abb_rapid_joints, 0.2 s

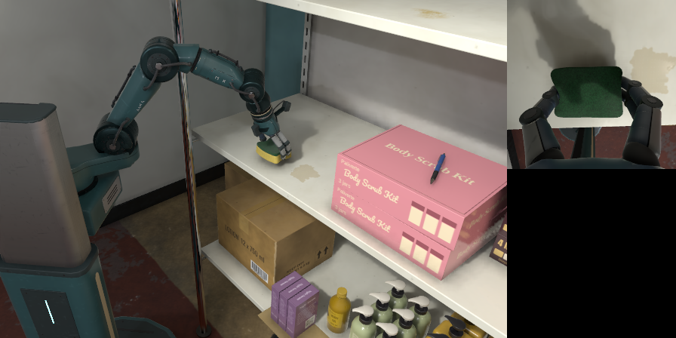R joints 55 23 26 91 17 45 47, 272 -522 565, 27 -27 -93, -71 -71 0, 73, tips 0 -48 122, 10 40 123, -10 40 123. Torso joints 685. Camera -814 -567 1174, 84 8 -53, 10 -99 0
MoveAbsJ [55.3,22.9,26.1,90.9,16.8,45.3,46.8], vmax, fine, tool0;
g_MoveTo 73.0;
Set_thumb [0.0,-47.5,121.7];
Set_index [9.7,39.7,123.0];
Set_middle [-9.7,40.0,123.1];
Set_torso [684.5];

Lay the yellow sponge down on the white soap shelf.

MoveAbsJ [53.1,23.1,23.4,92.2,15.6,46.3,49.8], vmax, fine, tool0;
g_MoveTo 58.1;
Set_thumb [0.0,-42.1,122.3];
Set_index [9.7,35.4,123.0];
Set_middle [-9.7,35.4,123.1];
